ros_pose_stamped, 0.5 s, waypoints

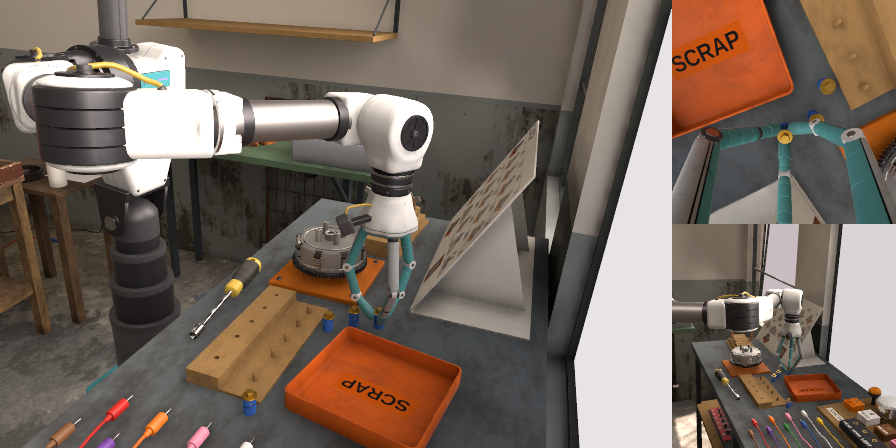R 638 -144 37, 0 0 -100, -56 83 0, 11, tips 0 -11 199, 11 6 199, -10 7 199. Base. Camera 848 -803 482, -37 84 -40, 91 42 4
pose: {position: {x: 0.6385, y: -0.1439, z: 0.0367}, orientation: {x: -0.290, y: 0.957, z: -0.002, w: 0.002}}
gripper: {position: 0.0109}
thumb: {thumb_x: 0.0000, thumb_y: -0.0110, thumb_z: 0.1985}
index: {index_x: 0.0109, index_y: 0.0059, index_z: 0.1990}
middle: {middle_x: -0.0102, middle_y: 0.0067, middle_z: 0.1990}
base: {forward: 0.0000, left: 0.0000, turn_left: 0.000}

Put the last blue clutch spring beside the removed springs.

pose: {position: {x: 0.6381, y: -0.1443, z: 0.0231}, orientation: {x: -0.291, y: 0.957, z: -0.002, w: 0.002}}
gripper: {position: 0.0000}
thumb: {thumb_x: 0.0000, thumb_y: 0.0013, thumb_z: 0.1942}
index: {index_x: -0.0071, index_y: -0.0031, index_z: 0.1910}
middle: {middle_x: 0.0068, middle_y: -0.0033, middle_z: 0.1910}
base: {forward: -0.0001, left: -0.0002, turn_left: 0.000}
